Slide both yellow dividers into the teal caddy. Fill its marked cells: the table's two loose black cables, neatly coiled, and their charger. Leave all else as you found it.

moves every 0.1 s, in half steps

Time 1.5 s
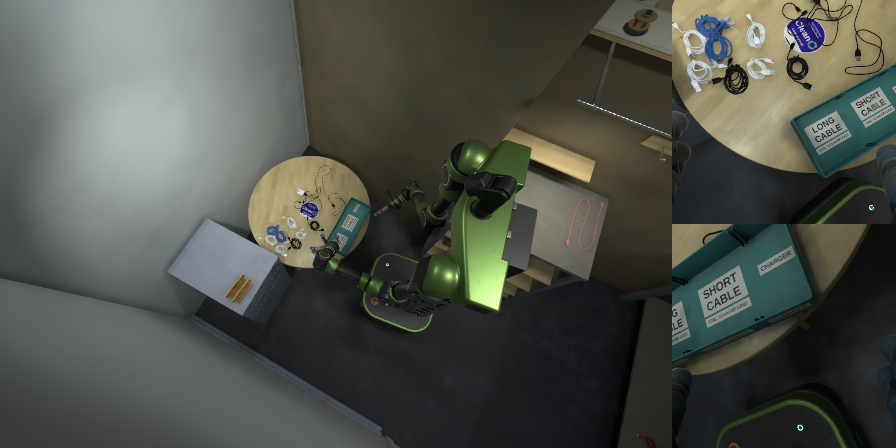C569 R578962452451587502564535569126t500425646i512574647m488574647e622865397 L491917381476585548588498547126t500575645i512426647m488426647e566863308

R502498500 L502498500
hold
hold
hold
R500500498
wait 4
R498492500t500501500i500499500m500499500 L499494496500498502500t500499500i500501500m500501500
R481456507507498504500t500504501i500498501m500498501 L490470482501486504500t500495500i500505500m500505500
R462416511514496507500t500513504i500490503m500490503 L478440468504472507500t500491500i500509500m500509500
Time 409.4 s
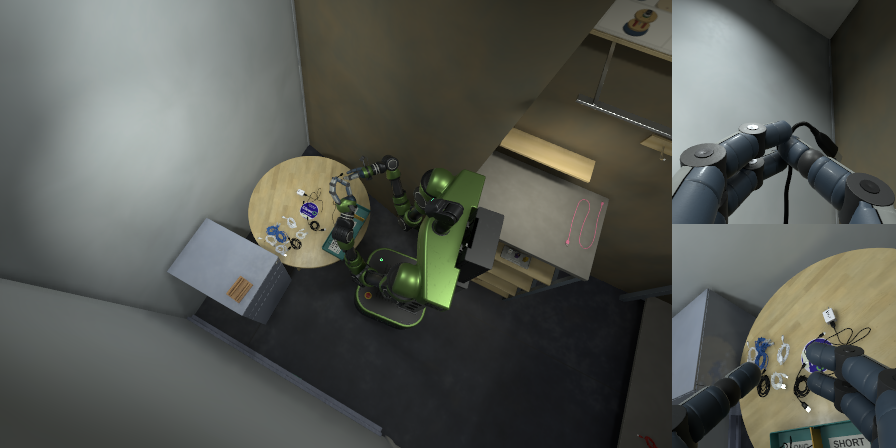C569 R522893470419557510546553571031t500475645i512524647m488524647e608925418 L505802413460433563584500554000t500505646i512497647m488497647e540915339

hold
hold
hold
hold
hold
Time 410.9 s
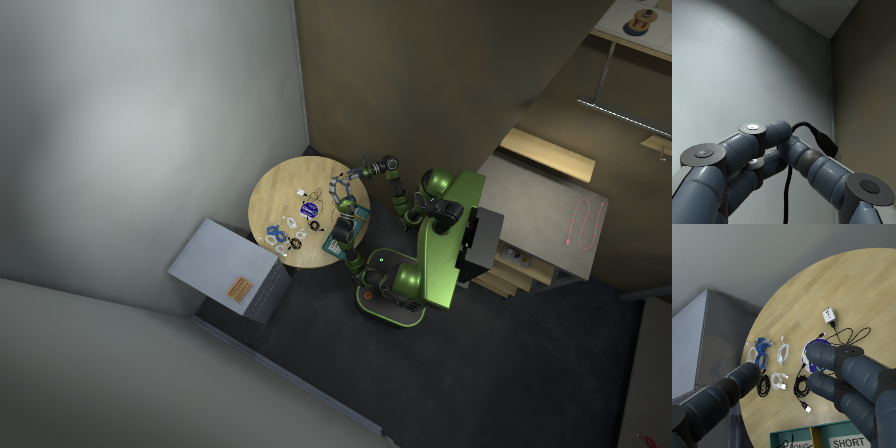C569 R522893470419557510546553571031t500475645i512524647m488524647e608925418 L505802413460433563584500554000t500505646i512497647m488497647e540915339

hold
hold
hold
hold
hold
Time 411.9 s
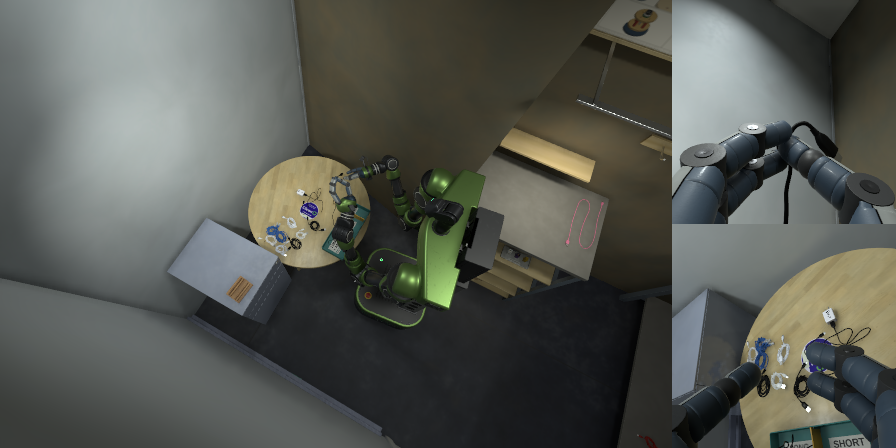C569 R522893470419557510546553571031t500475645i512524647m488524647e608925418 L505801413460433563584500554000t500505646i512497647m488497647e539915341

L504400493500500498500
L504390493498500499500
L504388493
L504386491
L506386490500500498500
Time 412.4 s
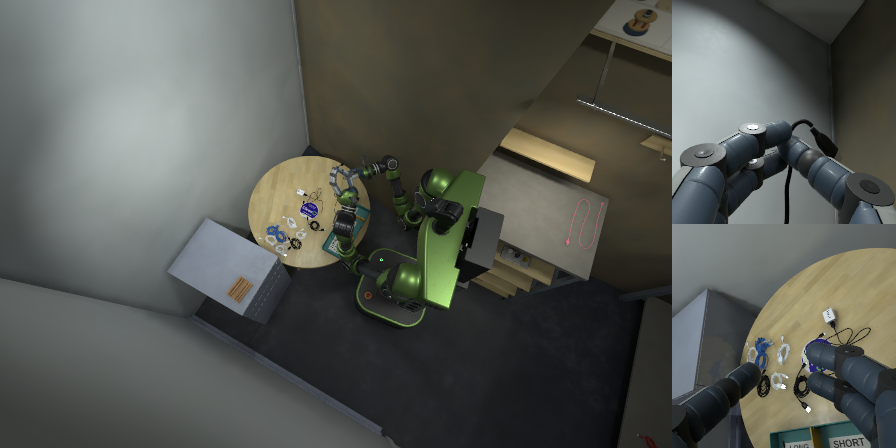C569 R522893470419557510546553571031t500475645i512524647m488524647e608925418 L505779412460434564585500553000t500505646i512497647m488497647e524900355

L506386490
L506386492498500499500
L506386492
L504388493
L504388491
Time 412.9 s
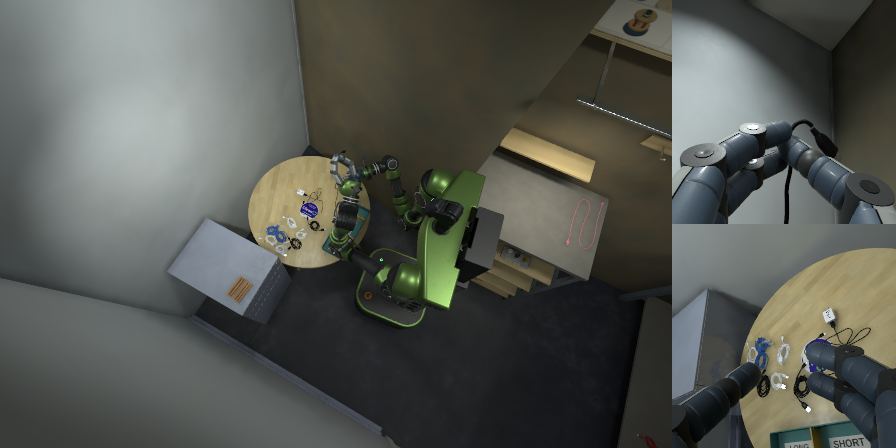C569 R522893470419557510546553571031t500475645i512524647m488524647e608925418 L506755411459435565585500553000t500505646i512497647m488497647e512877368

L504388491500500498500
L506386490498500499500
L506386490
L506388490
L504388491
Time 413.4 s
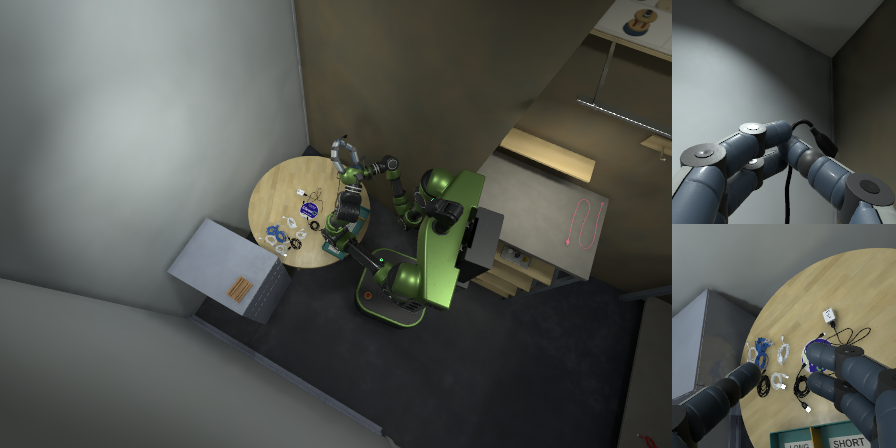C569 R522893470419557510546553571031t500475645i512524647m488524647e608925418 L507734410459436565585500553000t500505646i512497647m488497647e505851374

L504388491500500498500
L506386490
L506388490498500499500
L506388490
L506388490
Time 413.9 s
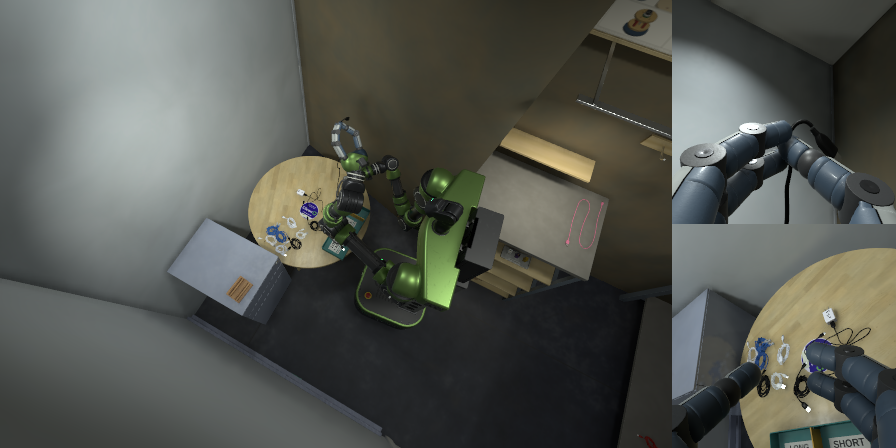C569 R522893470419557510546553571031t500475645i512524647m488524647e608925418 L507710409458438566585500553000t500505646i512497647m488497647e503827375

L506388490
L506394490500500498500
L504424493
L503458493
hold
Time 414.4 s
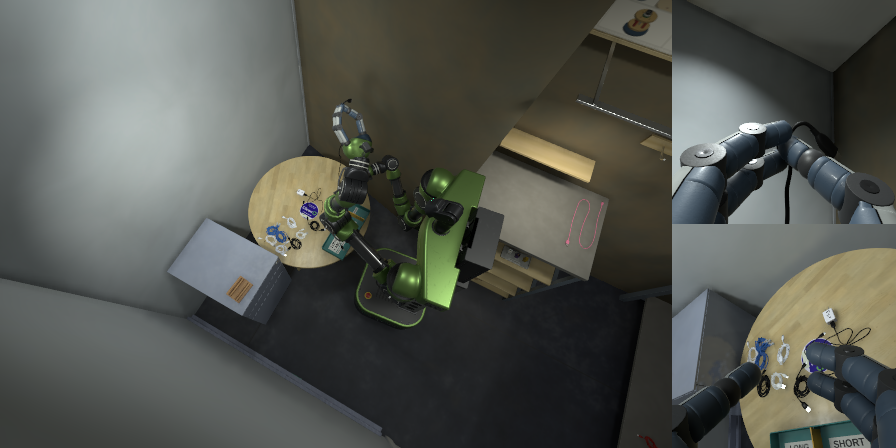C569 R522893470419557510546553571031t500475645i512524647m488524647e608925418 L508689409458439567585500553000t500505646i512497647m488497647e505808373

hold
L501500496
hold
hold
hold
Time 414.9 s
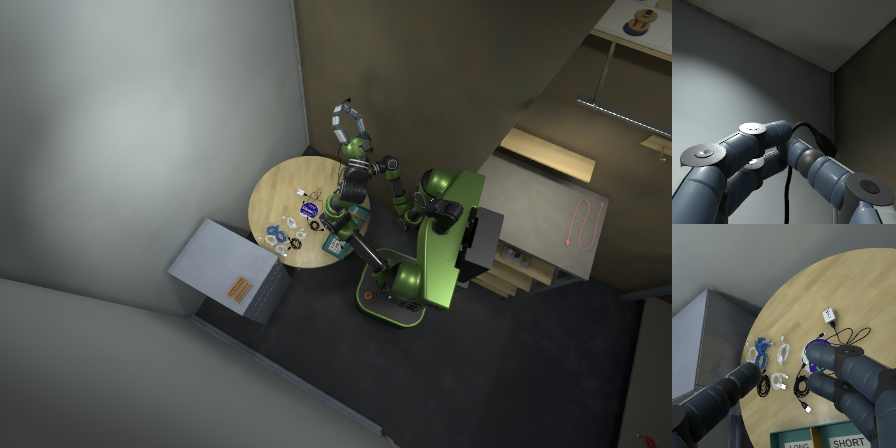C569 R522893470419557510546553571031t500475645i512524647m488524647e608925418 L508689408458439567585500553000t500505646i512497647m488497647e505808373

L505498495
hold
hold
hold
hold
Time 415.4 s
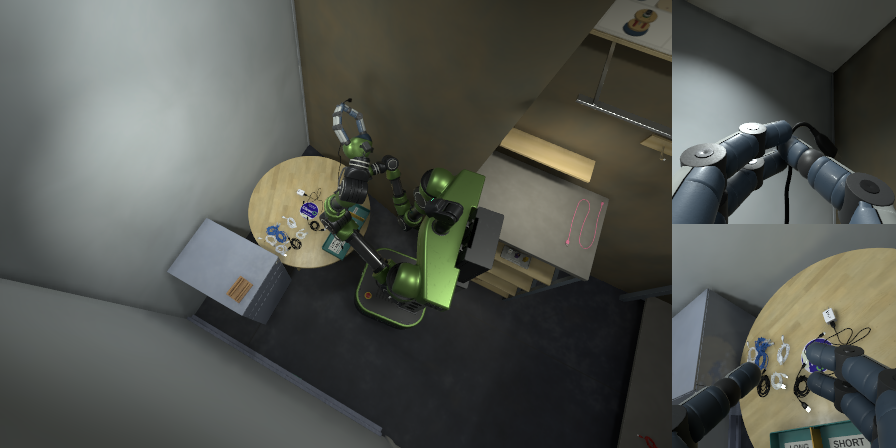C569 R522893470419557510546553571031t500475645i512524647m488524647e608925418 L508689408458439567585500553000t500505646i512497647m488497647e505807373

hold
hold
hold
hold
hold
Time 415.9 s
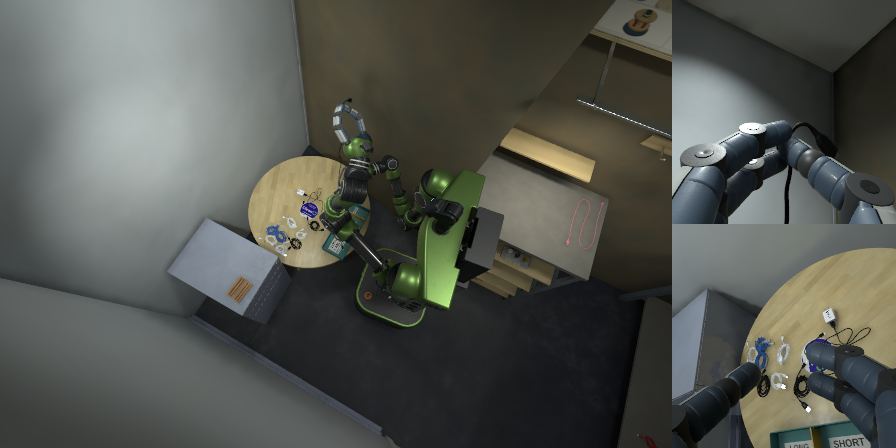C569 R522893470419557510546553571031t500475645i512524647m488524647e608925418 L508689408458439567585500553000t500505646i512497647m488497647e505807373

hold
hold
hold
hold
hold
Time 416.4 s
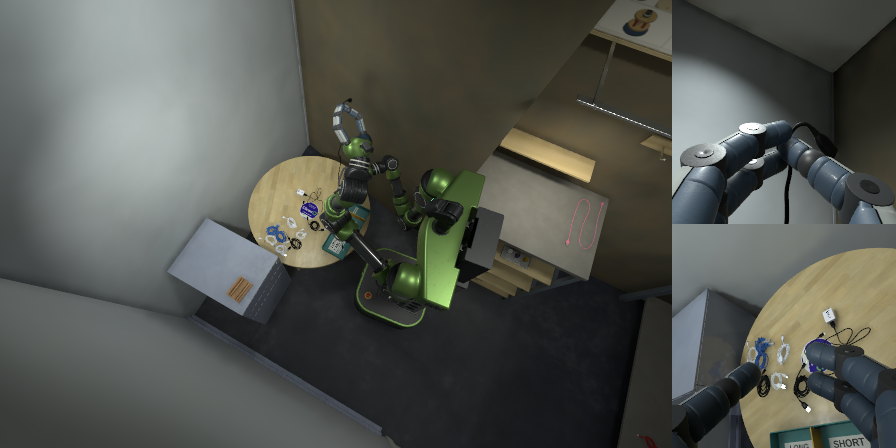C569 R522893470419557510546553571031t500475645i512524647m488524647e608925418 L508689408458439567585500553000t500505646i512497647m488497647e505807373

hold
R501494498 L501496496
R501488498e500490500 L501488496e498492499
R501480498e500480500 L503480495e498482499
R501470498e500468498 L503470495e498472499
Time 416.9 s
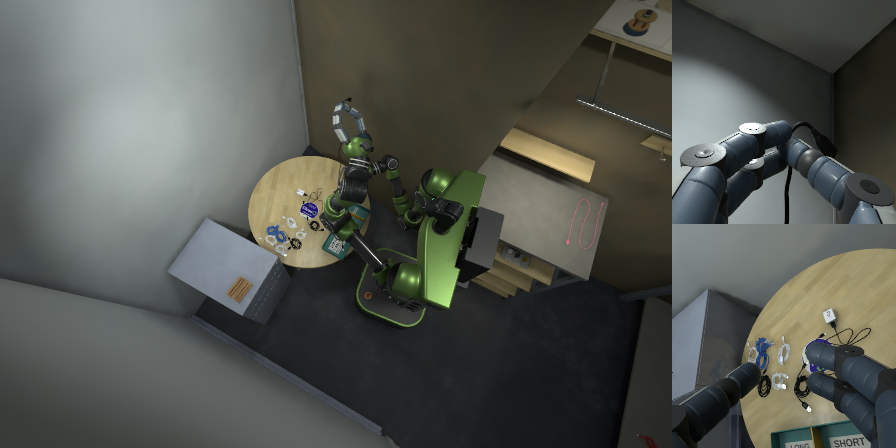C569 R522893470419557510546553571031t500475645i512524647m488524647e608924418 L508688408458439567585500553000t500505646i512497647m488497647e505806373

R501462498e500462500 L503464495e498466499
R501454498e500454500 L503454495e498458499
R501446498e499448502 L501446496e498450499
R501438498e497446505 L501438496e499442496
R501434498e496446509 L501434496e499438496
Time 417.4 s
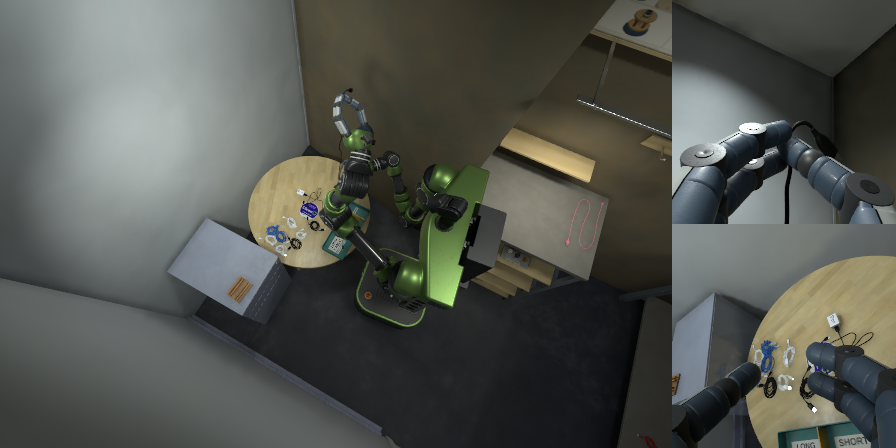C569 R522884470419557510546553571031t500475645i512524647m488524647e608914418 L508679408458439567585500553000t500505646i512497647m488497647e505796373

R501436498e496446507 L503438495e499440496
R501442498e497446505 L503442495e500446498
R501446498e498446500 L503446495e498450499
R501446498e500446500 L503446495e498450499
R501446498e500446500 L503446495e498448499
